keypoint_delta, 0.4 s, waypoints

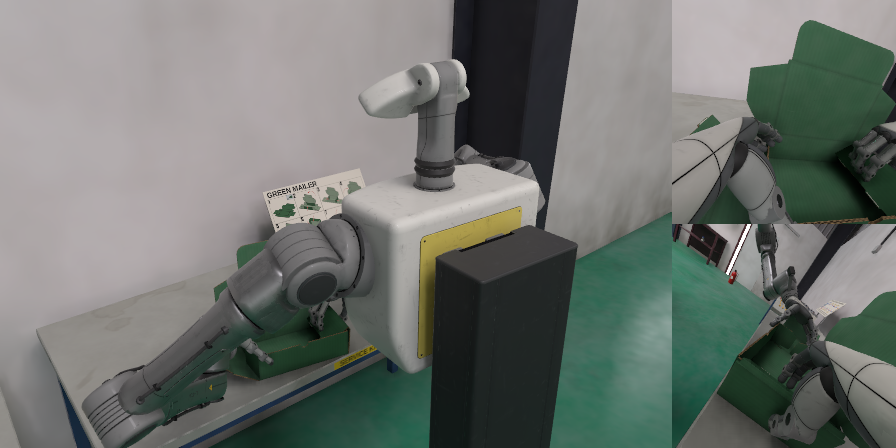R -44 873 1366, -21 97 -11, -86 -23 -45, 45, tips 14 22 134, 25 83 135, 6 84 135, -11 81 132. L -227 849 1252, 60 64 48, 55 10 -83, 104, tips 7 22 128, 25 -120 130, 7 -121 129, -12 -121 128. Base. Camera 1726, -1 39 92, 100 3 0

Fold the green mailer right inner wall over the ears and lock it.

R485506493518495507539515523t499510498i500492499m500496500r500495500 L500501501500499499500500499t501487503i500509505m499508504r500511503 B500500500
